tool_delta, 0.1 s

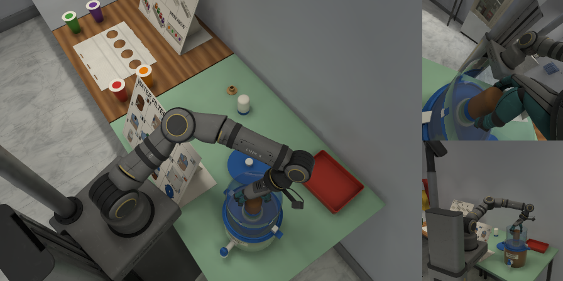R 56 952 333, 0 100 0, -100 0 -7, 62, tips 13 2 104, 17 77 105, 3 77 105. Base. Camera 1199, -6 87 49, 100 7 0

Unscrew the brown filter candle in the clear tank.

R500500500500500500489t500506500i500494500m500495500 B500500500
